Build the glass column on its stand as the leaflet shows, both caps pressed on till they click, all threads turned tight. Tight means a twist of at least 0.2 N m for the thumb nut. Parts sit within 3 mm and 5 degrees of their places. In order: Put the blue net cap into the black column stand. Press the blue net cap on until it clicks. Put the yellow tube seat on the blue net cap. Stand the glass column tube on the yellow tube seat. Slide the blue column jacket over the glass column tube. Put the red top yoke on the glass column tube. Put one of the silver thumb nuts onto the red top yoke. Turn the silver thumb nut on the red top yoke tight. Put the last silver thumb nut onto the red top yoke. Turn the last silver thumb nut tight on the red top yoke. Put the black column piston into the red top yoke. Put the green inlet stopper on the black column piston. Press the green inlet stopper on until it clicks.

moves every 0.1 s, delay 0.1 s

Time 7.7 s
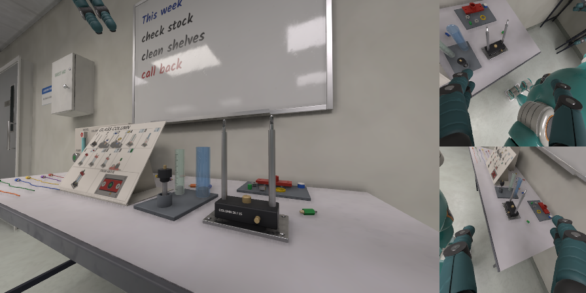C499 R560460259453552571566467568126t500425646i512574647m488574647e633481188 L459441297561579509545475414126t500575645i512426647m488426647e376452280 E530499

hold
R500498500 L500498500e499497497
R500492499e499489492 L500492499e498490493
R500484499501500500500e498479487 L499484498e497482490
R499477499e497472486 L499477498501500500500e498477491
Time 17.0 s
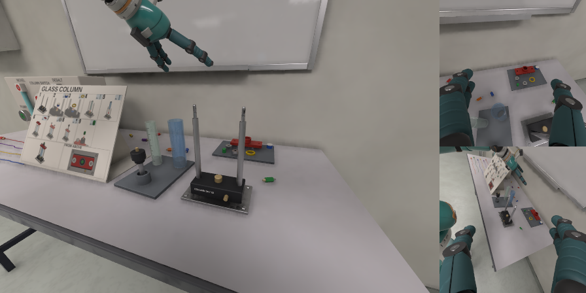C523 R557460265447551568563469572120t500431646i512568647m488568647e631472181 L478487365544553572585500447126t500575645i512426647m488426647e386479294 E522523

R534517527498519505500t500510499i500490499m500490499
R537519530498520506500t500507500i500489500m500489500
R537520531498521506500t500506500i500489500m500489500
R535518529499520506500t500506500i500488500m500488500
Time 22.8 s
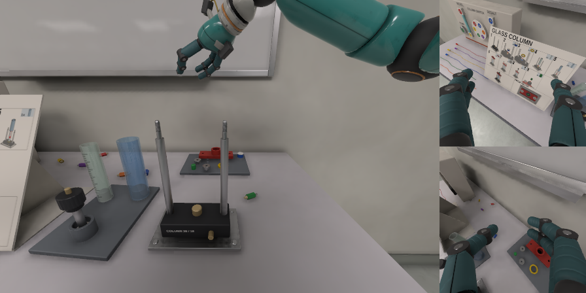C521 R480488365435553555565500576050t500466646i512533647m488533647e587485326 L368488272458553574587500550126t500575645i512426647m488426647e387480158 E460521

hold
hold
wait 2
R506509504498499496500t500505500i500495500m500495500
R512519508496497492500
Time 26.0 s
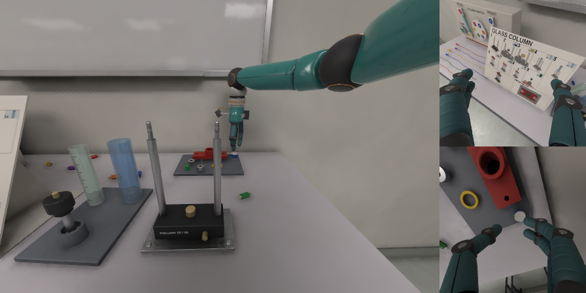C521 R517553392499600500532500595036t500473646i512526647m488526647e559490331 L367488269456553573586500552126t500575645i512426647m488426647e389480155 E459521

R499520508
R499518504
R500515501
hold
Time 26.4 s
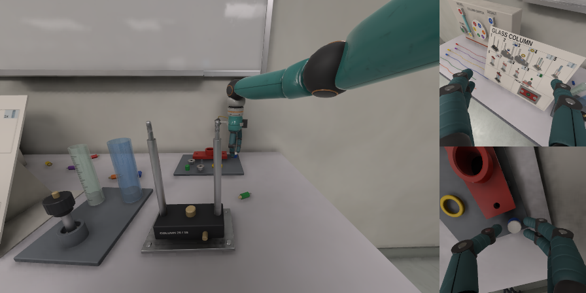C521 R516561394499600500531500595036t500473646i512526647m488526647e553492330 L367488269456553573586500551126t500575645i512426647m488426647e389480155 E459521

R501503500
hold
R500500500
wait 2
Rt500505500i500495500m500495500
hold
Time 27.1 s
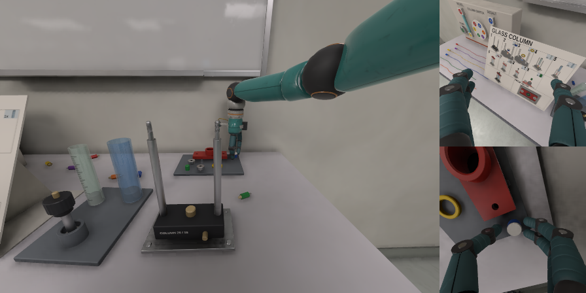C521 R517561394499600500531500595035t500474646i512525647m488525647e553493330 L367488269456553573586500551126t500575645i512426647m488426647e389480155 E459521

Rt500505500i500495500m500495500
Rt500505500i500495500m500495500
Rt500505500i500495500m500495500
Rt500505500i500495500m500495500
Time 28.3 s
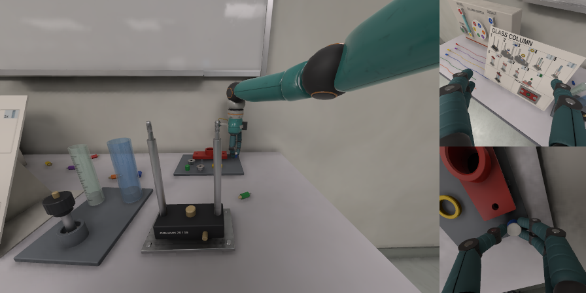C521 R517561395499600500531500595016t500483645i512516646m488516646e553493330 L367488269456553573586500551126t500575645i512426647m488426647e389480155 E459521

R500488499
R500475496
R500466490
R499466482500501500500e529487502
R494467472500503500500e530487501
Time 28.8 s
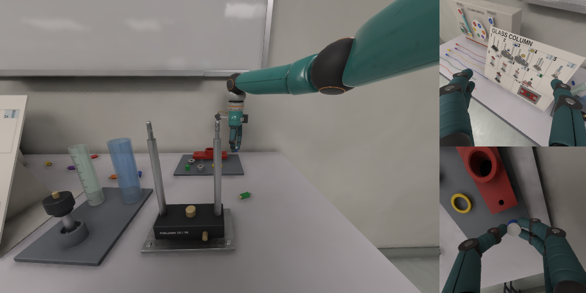C521 R516551391499600501531500595016t500483645i512516646m488516646e562488331 L367488269456553573586500551126t500575645i512426647m488426647e389480155 E459521

R488470462500504500500t500512496i500491497m500490497
R484471457499505501500t500513495i500490497m500489496
R483473455499506501500t500515494i500489496m500488496
R483474455499506500500
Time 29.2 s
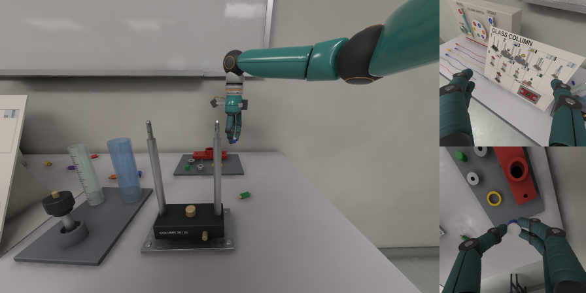C521 R512539377499600501536499593015t500484645i512516646m488516646e571485331 L367488269456553573586500551126t500575645i512426647m488426647e389480155 E459521

R482474455499505500500
R482473455499505500500m500488495
R482473455500506500500e498486502
R483473455500506500500e496479503
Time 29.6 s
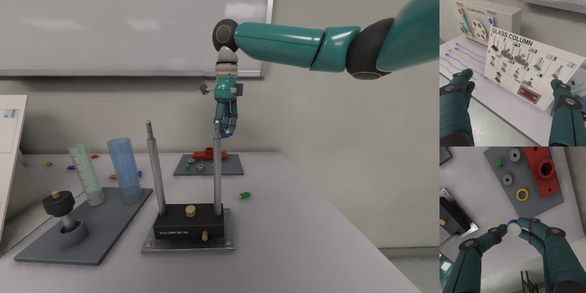C521 R504526355499600501544499590015t500484645i512515646m488516646e573481331 L367488269456553573586500551126t500575645i512426647m488426647e389480155 E459521

R483473455499505501500e493476504
R483474454499505500500e489480504
R483474455499506500500e485479503
R482473455499506500500e482474502
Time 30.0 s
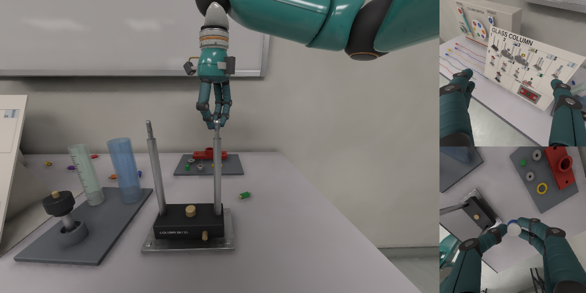C521 R497515336500600501551499586015t500484645i512515646m488516646e568472333 L367488269456553573586500551126t500575645i512426647m488426647e389480155 E459521

R482474455499505500500e479473502
R484475457499505500500e478473501
R485476460499505500500e480473500
R488481469500504501500e483475498
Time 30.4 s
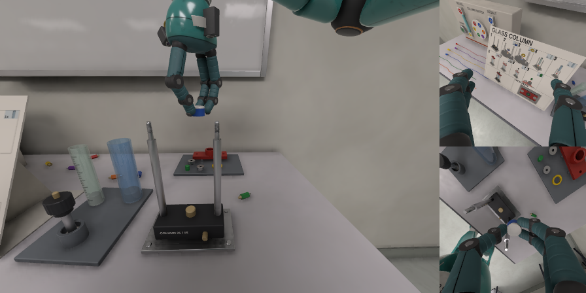C521 R490504317500600501558499581015t500484645i512515646m488516646e559460333 L367488269456553573586500552126t500575645i512426647m488426647e389480155 E459521

R492488478500503500500e487485498
R496494489e493494499
R499498497499500500500
hold
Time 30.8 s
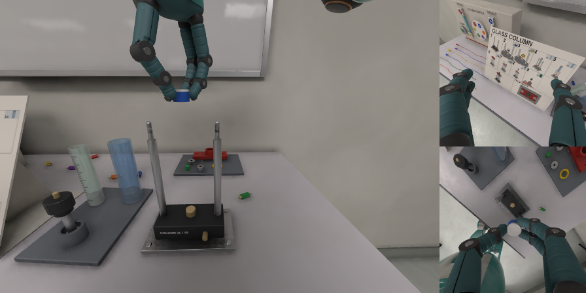C521 R487500309500600501561499579015t500484645i512515646m488516646e555456332 L367488269456553573586500552126t500575645i512426647m488426647e389480155 E459521

hold
hold
hold
hold
R500511500
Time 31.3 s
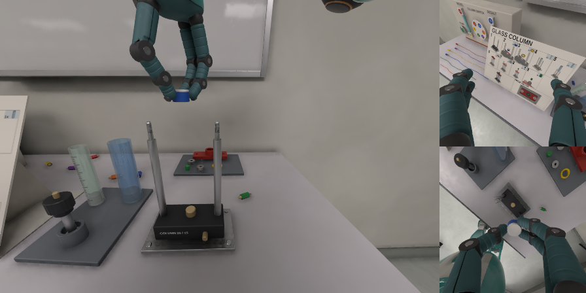C521 R487500309499600500561500579015t500484645i512515646m488516646e556456332 L367488269456553573586500551126t500575645i512426647m488426647e389480155 E459521

R500523499
R500533499
R499539500
R499543500
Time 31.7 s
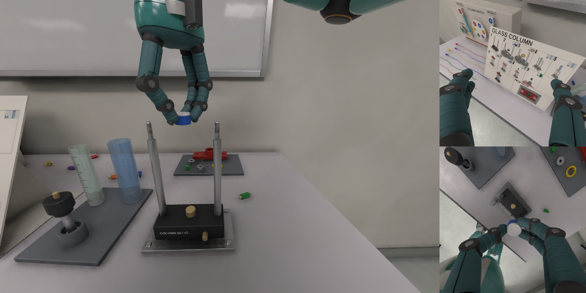C521 R487510309500600501561500579015t500484645i512515646m488516646e556460333 L367488269456553573586500551126t500575645i512426647m488426647e389480155 E459521

R500543500
R500542500
R500540500
R500534500
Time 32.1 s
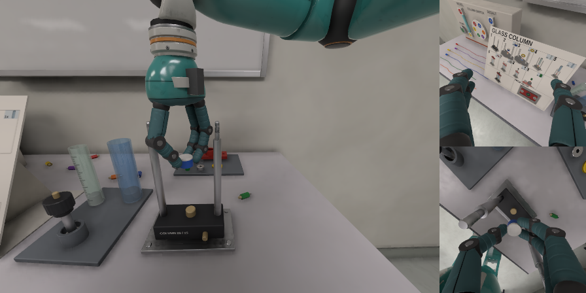C521 R486529309500600500561500579015t500484645i512515646m488516646e556470333 L367488269456553573586500551126t500575645i512426647m488426647e389480155 E459521

R500525500
R500513500
hold
hold
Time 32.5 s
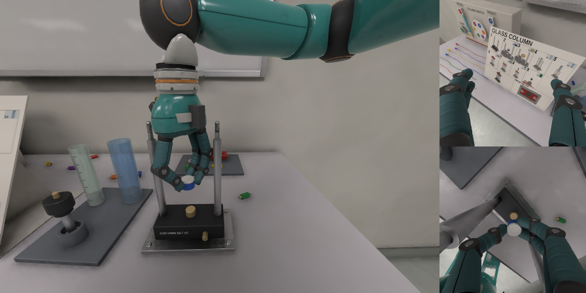C521 R486538309500600500561500579015t500484645i512515646m488516646e556476333 L367488269456553573586500551126t500575645i512426647m488426647e389480155 E459521

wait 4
R500510500
R500520500
R501525500501500500500e499510499
R501524500e499509499
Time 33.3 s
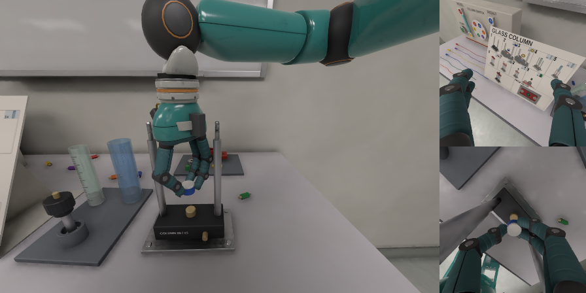C521 R486543309500600501561500579015t500484645i512515646m488516646e556479333 L367488269456553573586500551126t500575645i512426647m488426647e389480155 E459521

R500519499
R500514499
R500510500
R500509500
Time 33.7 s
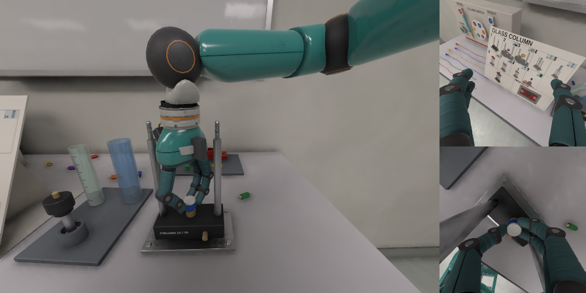C521 R487551309500600502561499579015t500484645i512515646m488516646e556482332 L367488269456553573586500551126t500575645i512426647m488426647e389480155 E459521

R500508500
R500507500
R500504500
hold
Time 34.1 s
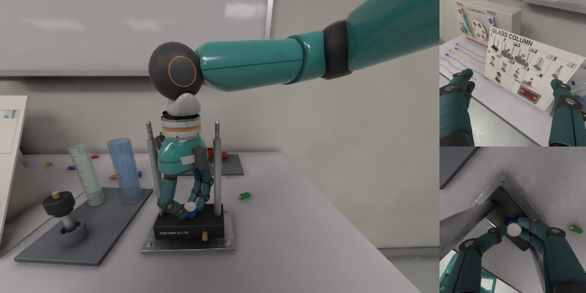C521 R487554309500600502561499579015t500484645i512515646m488516646e556484332 L367488269456553573586500551126t500575645i512426647m488426647e389480155 E459521

hold
Rt500511496i500492497m500491497
Rt500504499i500497499m500497499
Rt500499500i500501500m500501500
Rt500498500i500502500m500502500
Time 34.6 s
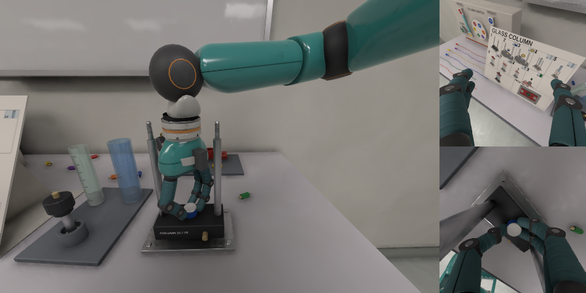C521 R487554309500600502561499579016t500483645i512516646m488517646e556484332 L367488269456553573586500551126t500575645i512426647m488426647e389480155 E459521

Rt500497500i500503500m500503500
Rt500497500i500503500m500503500
Ri500503500m500503500
Rm500501500
Rt500498500
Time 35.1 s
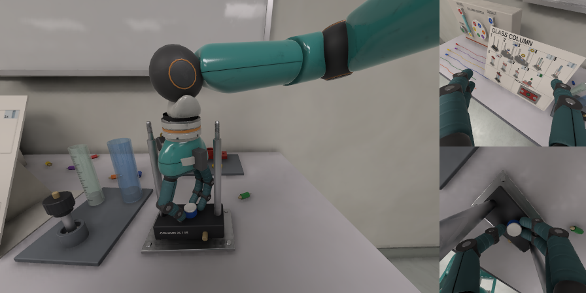C521 R487554309500600502561499579024t500479645i512520646m488521646e556484332 L367488269456553573586500551126t500575645i512426647m488426647e389480155 E459521

R500497500i500501500
R500493500m500501500
R500489500
R500488500
R500490500
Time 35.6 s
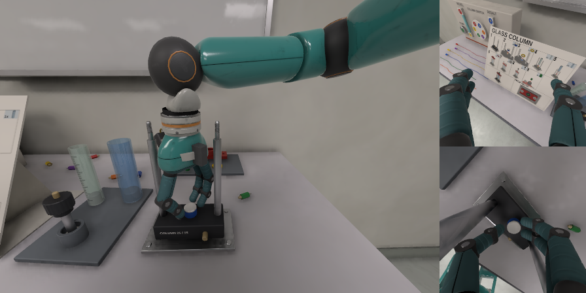C521 R487551309499600502561499579027t500478645i512521647m488522646e556482332 L367488269456553573586500551126t500575645i512426647m488426647e389480155 E459521

R500493500
R500496500
hold
hold
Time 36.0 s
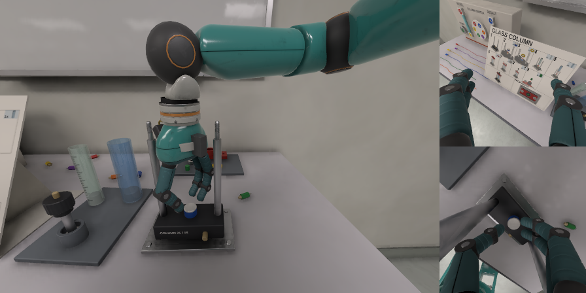C521 R487548309500600502561499579027t500478645i512521647m488522646e556481333 L367488269456553573586500551126t500575645i512426647m488426647e389480155 E459521

hold
R503501504499500499500t500508500i500492500m500492500
R506502508498500499500t500503499i500498499m500498499
Rt500511496i500491497m500492497
Rt500505500i500495500m500495500
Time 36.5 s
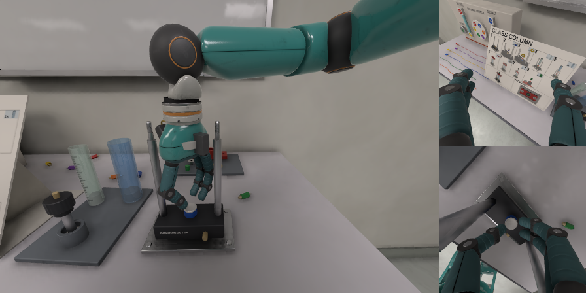C521 R488548311500600500561500579018t500482645i512517646m488518646e558481333 L367488269456553573586500551126t500575645i512426647m488426647e389480155 E459521

R500500500t500502501i500497501m500498501
Rt500500502i500499502m500499502
Rt500502501i500497501m500497501
Rt500502499i500498499m500498499
Rt500512495i500490496m500490496
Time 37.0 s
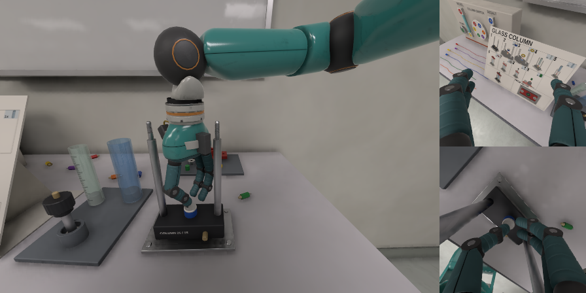C521 R488548311500600500561500579009t500487645i512512647m488513647e558481333 L367488269456553573586500551126t500575645i512426647m488426647e389480155 E459521

Rt500501500i500499500m500498500
Rt500505498i500496499m500496499
R500503500t500508497i500493498m500494498
R500506500t500497502i500502501m500501501
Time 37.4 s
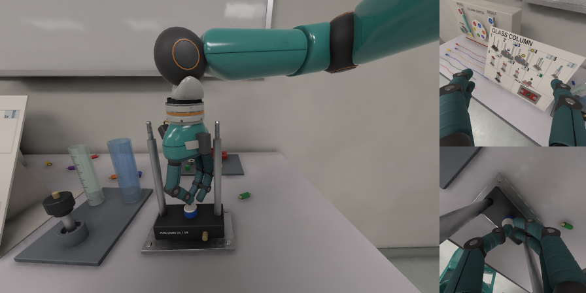C521 R488549311500600500561500579000t500494643i512506645m488508645e558481333 L367488269456553573586500551126t500575645i512426647m488426647e389480155 E459521

R500507499t500494503
R500507499
R500507500
R500510500t500494502
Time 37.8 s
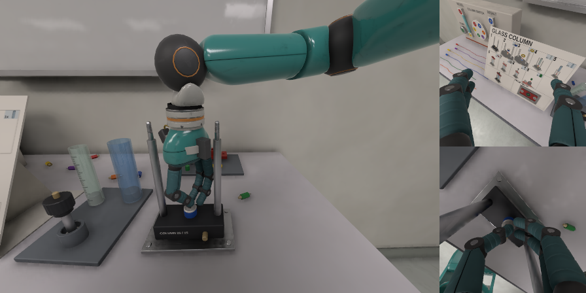C521 R488551311500600500561500579000t500493643i512510646m488510646e558482333 L367488269456553573586500551126t500575645i512426647m488426647e389480156 E459521

R500512500500500500500t500493503
R501514501t500491504
Rt500488506
R502512502t500486507
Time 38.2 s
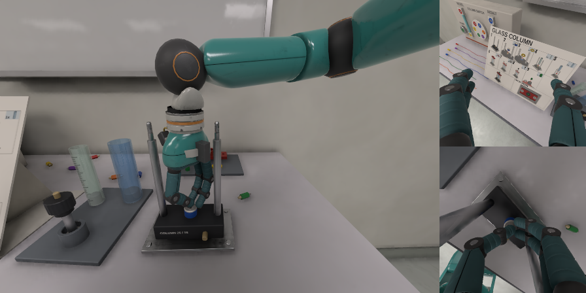C521 R488552311499600500561501579000t500496640i512510646m488510646e558483333 L367488269456553573586500551126t500575645i512426647m488426647e389480156 E459521

Rt500487507
Rt500493504i500497499m500498499
R502510502t500495504i500496499m500497499
R502502502t500491504i500501499m500501499
R502491502t500483505i500511500m500510500
R498479498t500479504i500517501m500517501e497486502
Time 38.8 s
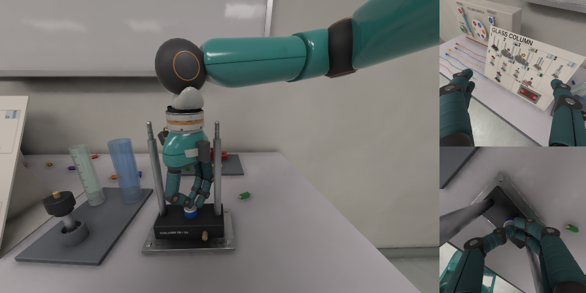C521 R488551311500600500561500579000t500493642i512509646m488509645e558482333 L367488269456553573586500551126t500575645i512426647m488426647e389480156 E459521

R494467494t500484502i500515501
R496458494
R499450498i500504500m500504500
R500446501i500502500
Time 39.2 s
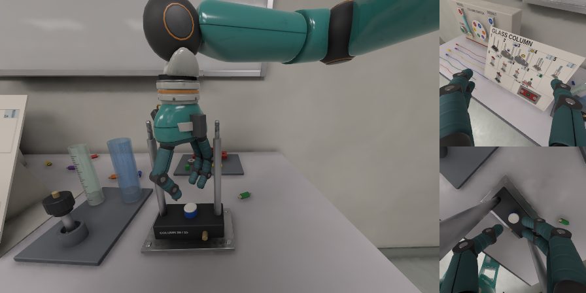C521 R487535309500600500561500579034t500474645i512525647m488525647e557473334 L367488269456553573586500551126t500575645i512426647m488426647e389480155 E459521

R500445500
R500447500
R500450500
R500461500
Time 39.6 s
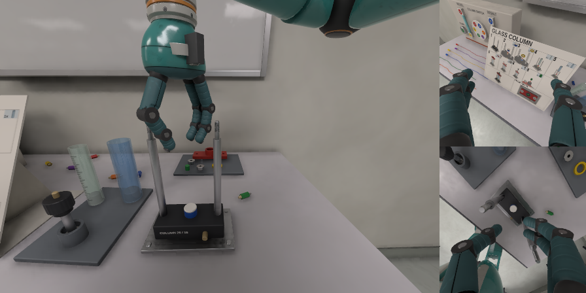C521 R487512309500600500561500579036t500473645i512526647m488526647e556462333 L367488269456553573586500551126t500575645i512426647m488426647e389480155 E459521

R500474500
R500488500
hold
hold
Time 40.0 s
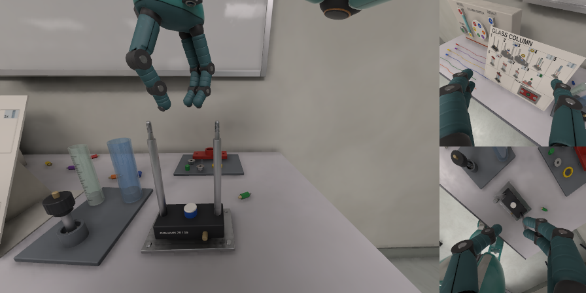C521 R487502309500600500561500579036t500473645i512526647m488526647e556458333 L367488269456553573586500551126t500575645i512426647m488426647e389480155 E459521

hold
R500500500
Rt500497501i500503501m500503501
Rt500486504i500514503m500514503
Rt500469504i500526503m500526503
Rt500463501i500540500m500540500
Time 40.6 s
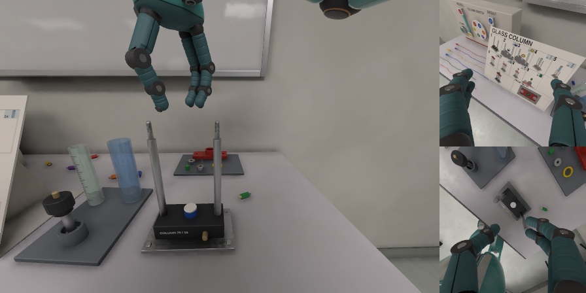C521 R487502309500600500561500579050t500466648i512533649m488533649e555458333 L367488269456553573586500551126t500575645i512426647m488426647e389480155 E459521

Rt500468497i500536497m500536497
Rt500481496
Rt500487496
Rm500504499
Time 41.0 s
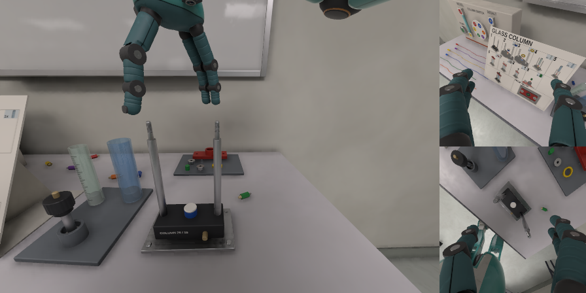C521 R487502309500600500561500579125t500430647i512572647m488572647e555458333 L367488269456553573586500551126t500575645i512426647m488426647e389480155 E459521

hold
Rt500499500
R501500505500496500500t500512500i500492500m500491500
R502500513500488500500t500514501i500488500m500488500e507498500
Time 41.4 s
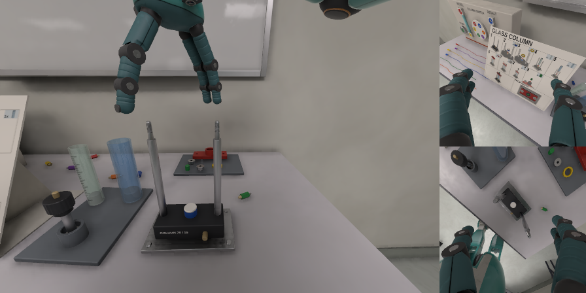C521 R487502309500600500559500581126t500426646i512572647m488572647e556458333 L367488269456553573586500551126t500575645i512426647m488426647e389480155 E459521

R504500522500479500500t500512500i500489500m500489500
R506500530500471500500t500508499i500490499m500489499
R507501534500467499500t500506500i500489500m500489500
R507501536501466499500t500506500i500489500m500489500
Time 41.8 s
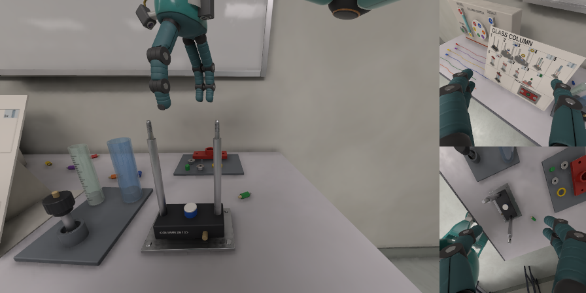C521 R489502321500600500524500597099t500441646i512557647m488556647e561459333 L367488269456553573586500551126t500575645i512426647m488426647e389480155 E459521

R507500536501466500500t500506500i500488500m500488500
R508500537500465500500t500507500i500489497m500488497
R508500537500465500500t500507500i500489493m500488493
R508501538500465499500t500508500i500487487m500487486
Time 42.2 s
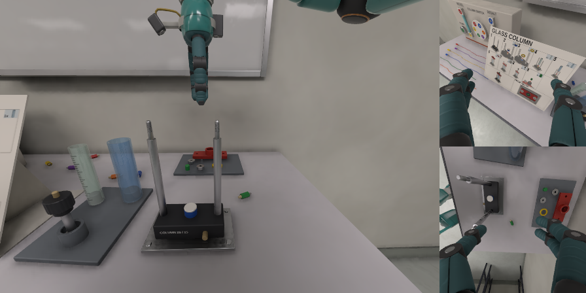C521 R492502335500600499480500598080t500447646i512544645m488544645e564460333 L367488269456553573586500551126t500575645i512426647m488426647e389480155 E459521

R507504539501465499500t500508498i500489487m500489487
R507510539501465500500t500509494i500496493m500497493
R507520538500467500500t500509490i500497495m500498496
R508532536500471500500t500510487i500499498
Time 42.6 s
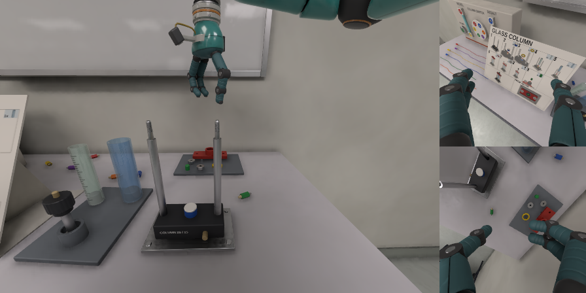C521 R496507354500600500431500572056t500459641i512532632m488532632e565463333 L367488269456553573586500551126t500575645i512426647m488426647e389480155 E459521

R506543531501477500500t500510493i500499499m500499499e501515500
R504549524501484500500t500509500i500495498m500494498e500517500
R503552518501489500500t500498502i500500499m500500499e498520500
R504554516500492500500t500500497m500500499e497523500
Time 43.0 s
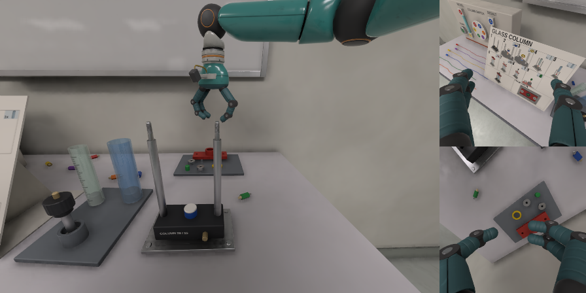C521 R498527365500600500414500552043t500469635i512529630m488529630e564471333 L367488269456553573586500551126t500575645i512426647m488426647e389480155 E459521

R503551516500492500500t500503496i500497499m500497499
R503550516501492500500t500499498i500501501m500501501
R502543513501493500500t500500498i500499500m500499500
R502531510500495500500i500502501m500503501
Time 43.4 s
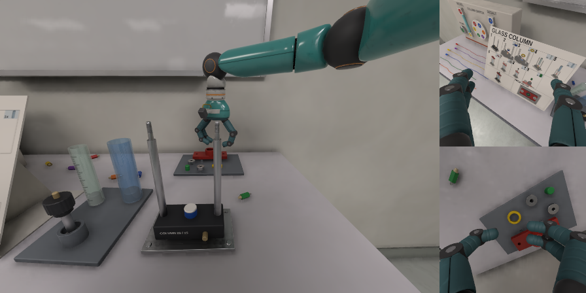C521 R499548371500600500409500542044t500468632i512529630m488529630e561481332 L367488269456553573586500551126t500575645i512426647m488426647e389480155 E459521

R501518506t500500498
R501508502501499500500
Ri500501500
hold
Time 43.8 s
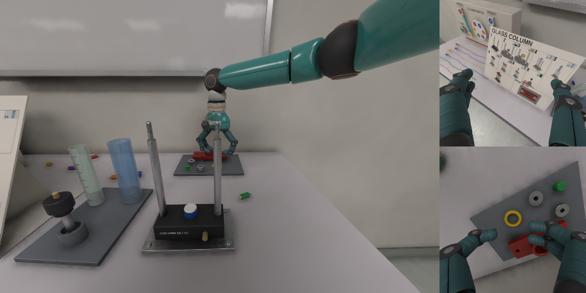C521 R500553373500600501408500539045t500468630i512530631m488531631e560484332 L367488269456553573586500551126t500575645i512426647m488426647e389480155 E459521

hold
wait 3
R500509500499502501500
R501519500499504501500
R501524499
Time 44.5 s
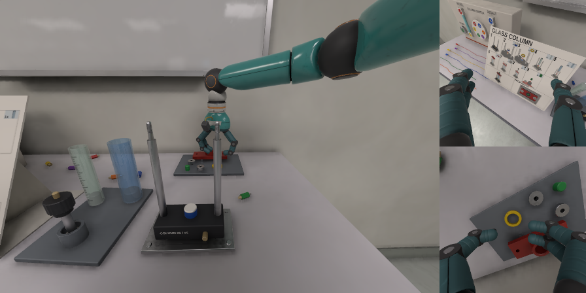C521 R500556373500600500409500541046t500468630i512531631m488531631e560486332 L367488269456553573586500551126t500575645i512426647m488426647e389480155 E459521

R500521500
R500517500
R500514499
R500508500
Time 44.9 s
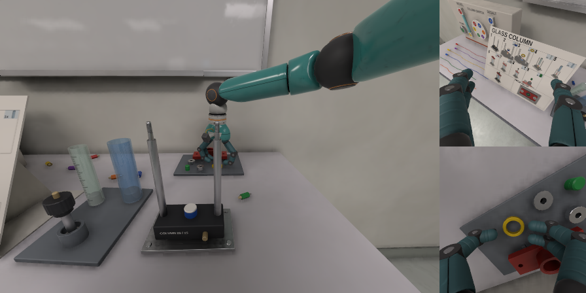C521 R500563373499600500409500543046t500468630i512531631m488531631e559489331 L367488269456553573586500551126t500575645i512426647m488426647e389480155 E459521

hold
hold
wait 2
Rt500507500i500495500m500495500
hold
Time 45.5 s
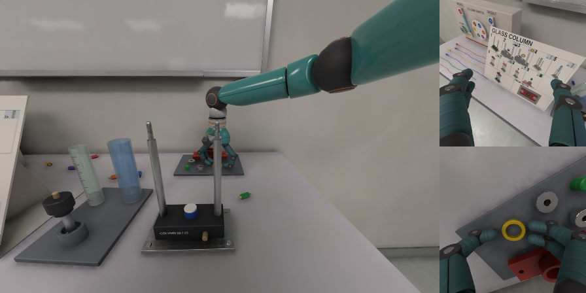C521 R500565373499600500409500543045t500468630i512531631m488531631e559490331 L367488269456553573586500551126t500575645i512426647m488426647e389480155 E459521

Ri500495500m500495500
Rt500503500i500495500m500495500
Rt500502500i500495500m500495500
Ri500495500m500495500
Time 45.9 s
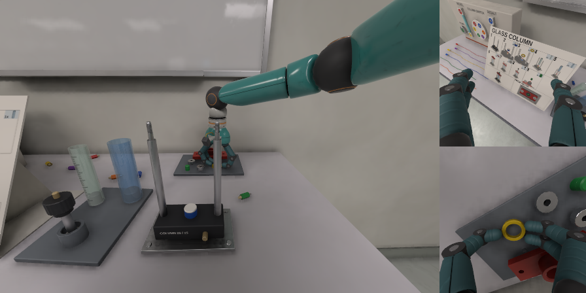C521 R500565373499600500409500543031t500475630i512524630m488524631e559490331 L367488269456553573586500551126t500575645i512426647m488426647e389480155 E459521

Rt500502500i500495500m500495500
Rt500498500i500499500m500499500
Rt500501498i500499499m500499499
Rt500502498i500499499m500498499
Rt500504498i500497499m500497499
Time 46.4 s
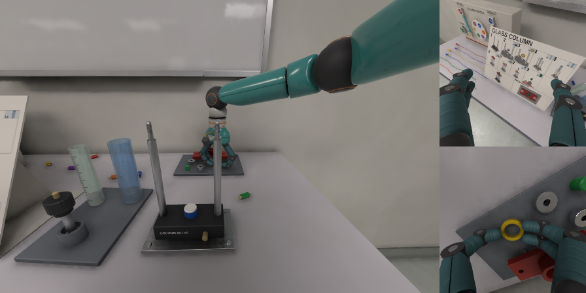C521 R500565373500600500409500543030t500475629i512521631m488522631e559490331 L367488269456553573586500551126t500575645i512426647m488426647e389480155 E459521

hold
hold
R500494500
R500486500
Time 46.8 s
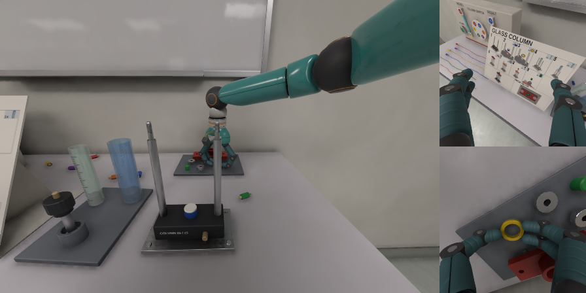C521 R500565373500600500409500543030t500475629i512521631m488522631e559490331 L367488269456553573586500551126t500575645i512426647m488426647e389480155 E459521

R500475500
R500466499e505480504
R499458496500501500500
R498453492500502500500
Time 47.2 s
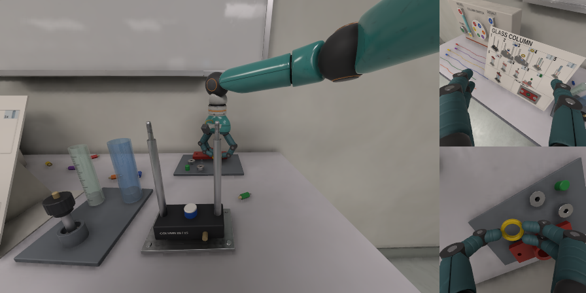C521 R500553372499600500410499543030t500475629i512521631m488522631e561485332 L367488269456553573586500551126t500575645i512426647m488426647e389480155 E459521

R497450487499503500500
R497448483499504500500
R497448482500504499500
R496449482500504499500
